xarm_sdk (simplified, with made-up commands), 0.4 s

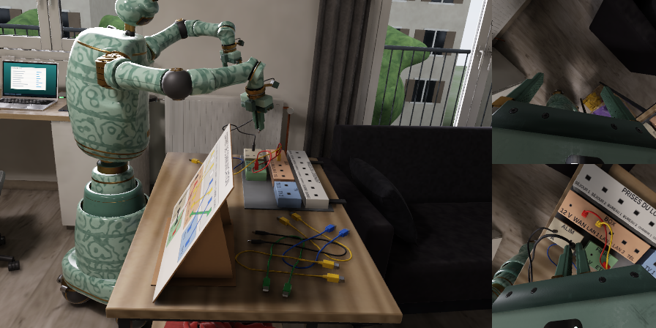R 597 -229 158, 18 20 -96, 72 -69 -1, 9. L 503 344 237, 20 15 -97, 57 -82 -1, 110. Base. Camera 477 -1718 582, 5 93 -36, 100 -3 6
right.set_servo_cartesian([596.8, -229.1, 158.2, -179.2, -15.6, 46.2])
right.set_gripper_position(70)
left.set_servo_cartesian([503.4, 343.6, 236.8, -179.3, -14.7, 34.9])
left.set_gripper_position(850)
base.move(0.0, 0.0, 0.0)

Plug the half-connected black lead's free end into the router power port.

right.set_servo_cartesian([648.1, -175.0, 149.1, -179.5, -29.8, 36.9])
right.set_gripper_position(2)
left.set_servo_cartesian([503.2, 343.9, 236.8, -179.4, -14.7, 34.9])
base.move(0.1, 0.0, 0.0)
